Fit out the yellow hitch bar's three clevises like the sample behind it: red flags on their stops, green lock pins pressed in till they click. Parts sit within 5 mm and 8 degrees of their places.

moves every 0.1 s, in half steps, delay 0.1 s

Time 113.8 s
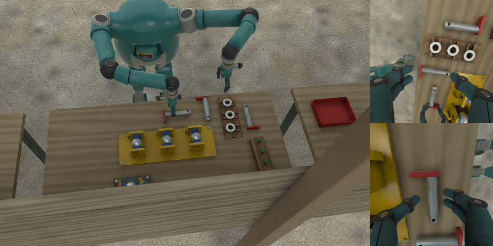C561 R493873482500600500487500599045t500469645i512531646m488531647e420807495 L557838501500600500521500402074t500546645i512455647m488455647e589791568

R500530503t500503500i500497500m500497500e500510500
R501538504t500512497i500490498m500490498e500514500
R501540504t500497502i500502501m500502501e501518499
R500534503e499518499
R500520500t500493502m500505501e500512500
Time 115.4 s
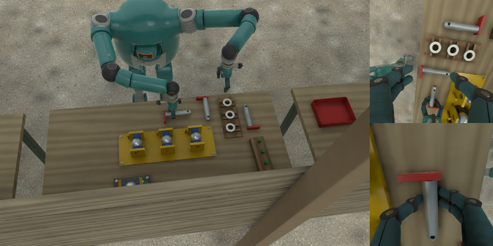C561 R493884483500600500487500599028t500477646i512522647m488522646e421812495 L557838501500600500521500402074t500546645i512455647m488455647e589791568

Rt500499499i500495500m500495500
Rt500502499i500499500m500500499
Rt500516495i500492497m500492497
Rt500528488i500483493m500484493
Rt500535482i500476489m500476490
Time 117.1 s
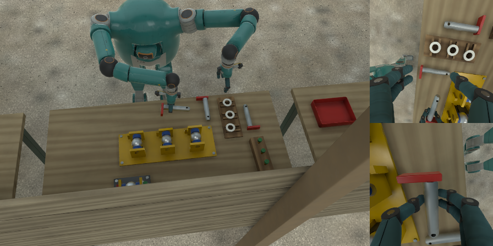C561 R490865482495600499507502600021t500480645i512518646m488519646e420801496 L557838501500600500521500402074t500546645i512455647m488455647e589791568

R459394494491550511500e488436514
R448406490491550511500e477440513
R437414490488550511500e465442512
R419434487487552512500e449452509
R406460485485552511500e436464504
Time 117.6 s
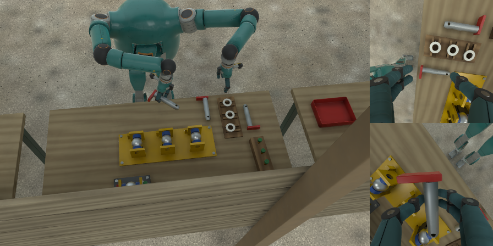C561 R478840480483598496551513585021t500480645i512518646m488519646e415784500 L557838501500600500521500402074t500546645i512455647m488455647e589791568

R403494482482552510500t500531484i500475489m500475489e433478501
R410532484484550512500e441496497
R424560488482548510500e454510493
R441580491481546509500e467522490
R454588493481546509500e485532486
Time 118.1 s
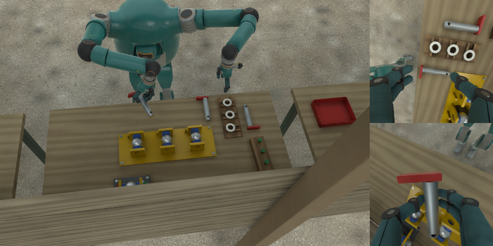C561 R454843476470595492581529550021t500481645i512518646m488519646e399781499 L557839501500600500521500402074t500546645i512455647m488455647e589791568

R465592497481544509500e496534487
R476586497483536508500e508534488
R487570498486526505500e512532489
R496548501491514502500e507522493
R499526501e507512496
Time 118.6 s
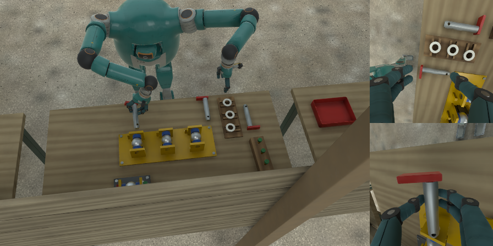C561 R445866474461591490590540514021t500481645i512518646m488519646e398790496 L557838501500600500521500402074t500546645i512455647m488455647e589791568

R501506501e503500500
R501498501
Rm500474488
hold
hold
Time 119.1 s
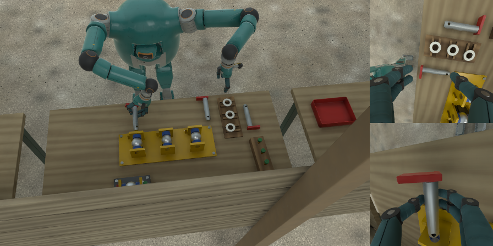C561 R444871475460591490591541512021t500481645i512518646m488519646e399791495 L557838501500600500521500402074t500546645i512455647m488455647e589791568

hold
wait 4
R503496497499502499500
R505500493
R505502488499502496500
R505500482
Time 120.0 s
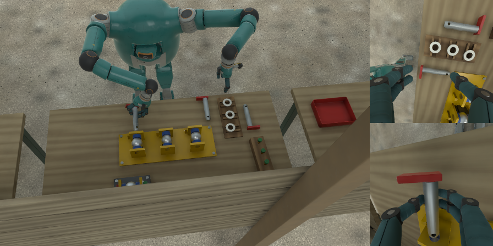C561 R445871473461592490591540511021t500481645i512518646m488519646e399792495 L557838501500600500521500402074t500546645i512455647m488455647e589791568

R504496478
R504496478
R504494475
R506494471
R506494465
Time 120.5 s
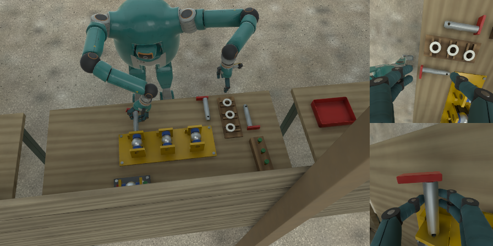C561 R446871467462592491592539510021t500481645i512518646m488519646e400794494 L557838501500600500521500402074t500546645i512455647m488455647e589791568

R505494461
R505494461
R506494462
R506494465
R506494468
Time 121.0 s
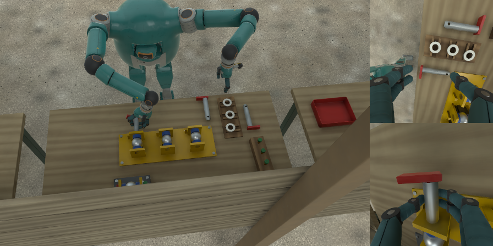C561 R447871457462592491592538511021t500481645i512518646m488519646e404797494 L557838501500600500521500402074t500546645i512455647m488455647e589791568

R504494478
R502494487
Re506496500
R501494499
hold
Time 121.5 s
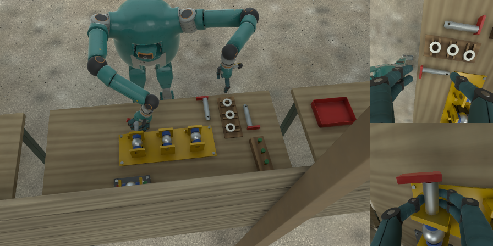C561 R448872452462592491592539511021t500481645i512518646m488519646e407799494 L557838501500600500521500402074t500546645i512455647m488455647e589791568

hold
R500498500t500516494i500487495m500486495
R500498500500502500500t500499500i500499500m500499500
Rt500499500i500501500m500501500
Rt500498500i500502500m500502500
R503492503t500497500i500503500m500503500
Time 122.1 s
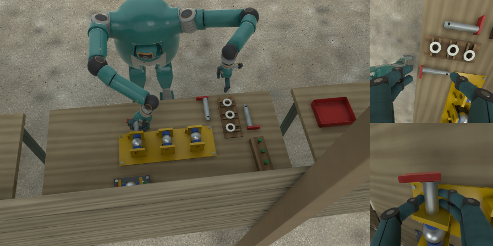C561 R448871452462592491592538510025t500478645i512521647m488521647e407799494 L557838501500600500521500402074t500546645i512455647m488455647e589791568

R507486502t500492500i500508500m500508500
R513476502t500491500i500510500m500509500
R515470502i500508500
R511472501t500496500i500504500
R507480502
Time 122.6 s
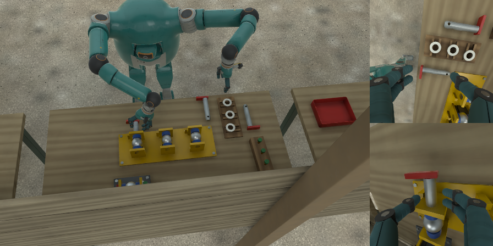C561 R450866453462592491592538510044t500469645i512530647m488530647e409797494 L557838501500600500521500402074t500546645i512455647m488455647e589791568

R504490502e506488503
hold
hold
hold
R497498508500498492500t500504500i500496500m500495500
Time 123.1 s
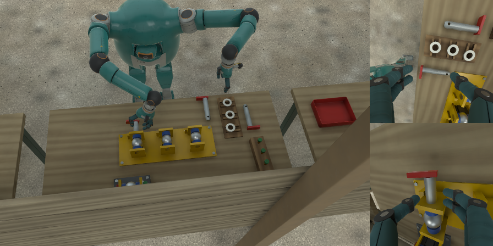C561 R451864453462592491592539510046t500468645i512531647m488531647e410795495 L557838501500600500521500402074t500546645i512455647m488455647e589792568

R492496518501496483500t500512500i500488500m500487500
R484494530504496469500t500512500i500488500
R481494544505496458500t500504499i500496499m500496499
R476492554505494449500t500515495i500488496m500488496
R476490557506494446500t500504499i500496499m500495499
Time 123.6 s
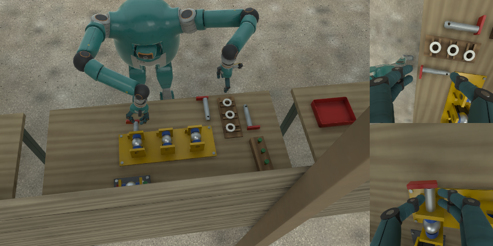C561 R448863461487599492598514514025t500479645i512521646m488520647e392792495 L557838501500600500521500402074t500546645i512455647m488455647e589792568

R478496550507494451500t500512496i500490497m500489497e379508531
R484506539506496462500t500495503i500503502m500503502e412512528
R492518524504498478500e450518516
R497530511503498489500m500506502
R500526503t500497501i500502501
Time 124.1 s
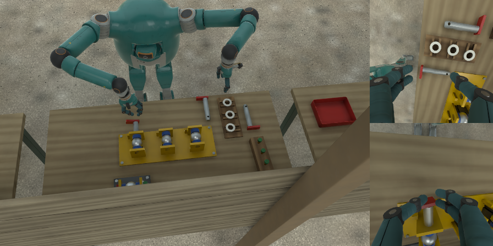C561 R445864471521598496596480518017t500482645i512517646m488516646e365795501 L557838501500600500521500402074t500546645i512455647m488455647e589791568

R500520500
R500510500
hold
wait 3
R500500494499500499500
R501500489
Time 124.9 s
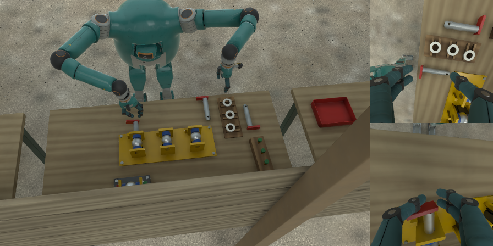C561 R445868471522598497596479518020t500481646i512518647m488518647e364798501 L557838501500600500521500402074t500546645i512455647m488455647e589791568

R500500482499502496500
R500498476500500494500
R502498469
R505500466
R505500463
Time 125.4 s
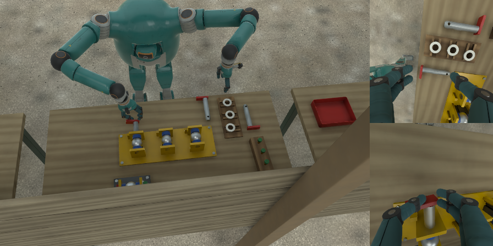C561 R445868466525597497595476518020t500481646i512518647m488518647e364799500 L557838501500600500521500402074t500546645i512455647m488455647e589791568

R505500461
R505500458
R504502459
R503502462
R503500462e519500494
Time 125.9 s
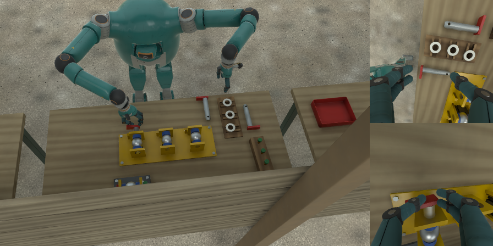C561 R446868457525597497595476518020t500481646i512518647m488518647e370802498 L557838501500600500521500402074t500546645i512455647m488455647e589791568

R503500468
R503502473
R499502484
hold
hold
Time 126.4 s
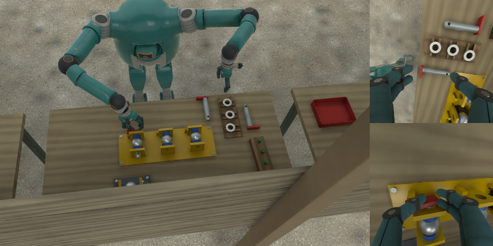C561 R447868451525597497595476518020t500481646i512518647m488518647e372802497 L557838501500600500521500402074t500546645i512455647m488455647e589791568

Rm500499500
hold
hold
R500500500
R500500497m500498499
R500500494500500497500
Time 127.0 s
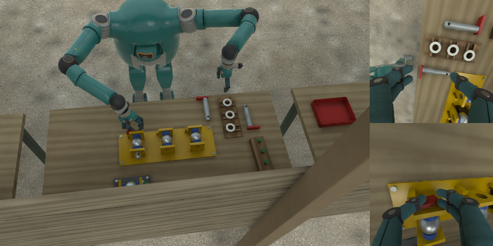C561 R447868451525597496595476518020t500481646i512518647m488519647e372802497 L557838501500600500521500402074t500546645i512455647m488455647e589791568

R500500492500500494500
R499500487500500494500
R499500490499500496500
R499500493t500499500
R497496500500494500500m500497499
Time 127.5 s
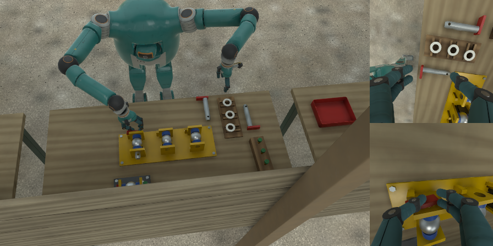C561 R447867450528596497595473517020t500481645i512518647m488519647e372803497 L557838501500600500521500402074t500546645i512455647m488455647e589791568

R495488507500484506500
R492478510499472511500
R494472508498460515500m500500501
R494478500498460518500m500501501
R498486489499470514500
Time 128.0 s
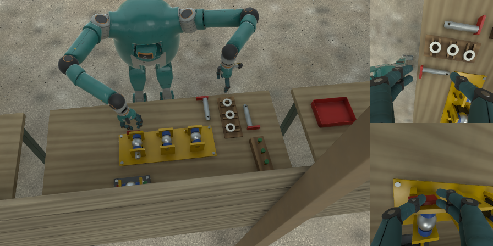C561 R445864452522598500591480535020t500481645i512518647m488516646e373801497 L557838501500600500521500402074t500546645i512455647m488455647e589791568

R499498484500480508500m500501500
R499510487
R500516492
R499514496
R500512500e500498500
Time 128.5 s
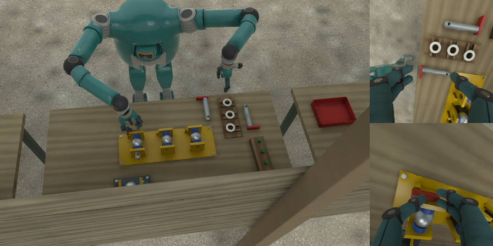C561 R445864449514599502586486550020t500481645i512518647m488518647e379802495 L557838501500600500521500402074t500546645i512455647m488455647e589791568

hold
Rt500499501
hold
hold
R501496501t500489501i500509500m500509500 L521494484500518500500t500491500i500508500m500508500
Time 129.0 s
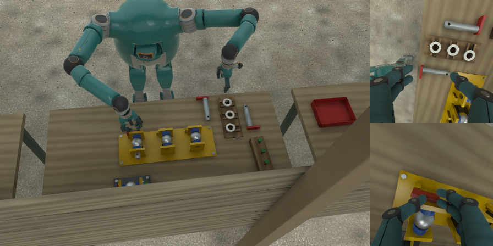C561 R445865449514599502586487550019t500482645i512518647m488518647e379801495 L557838501500600500521500402074t500546645i512455647m488455647e589791568

R498484504t500477501i500517500m500517500 L543492467500540500500t500487500i500512500m500512500
R492460510500502500500t500469499i500522500m500522500 L568498450500562500500t500488500i500512500m500512500e494500478
R485438513t500472498 L585506436500578500500t500496500i500503500m500503500
R469426520500504503500t500489499 L591520434500588500500t500485497i500512498m500512498
R446424524501506504500t500503500 L588542437499590499500t500495499i500504499m500504499
